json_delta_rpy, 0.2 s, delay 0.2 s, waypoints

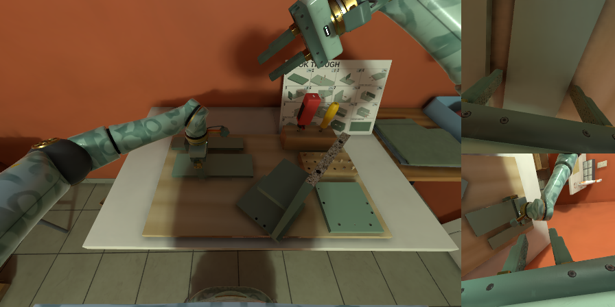R 520 -80 394, -1 77 -64, 0 64 77, 35. L 533 100 48, 0 -2 -100, -100 0 0, 110. Base. Head 0 50. Camera 149 0 556, 64 0 -77, 0 -100 0

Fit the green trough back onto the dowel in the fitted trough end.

{"right": {"position": {"x": -0.1, "y": 0.1, "z": 0.1}}, "left": {"position": {"x": 0.8, "y": 0.6, "z": -12.1}, "rotation": {"roll": 0.0, "pitch": -0.1, "yaw": 0.0}}, "base": {"forward": 0.1, "left": 0.0, "turn_left": 0.0}, "head": {"pan": 0.2, "tilt": 0.0}}
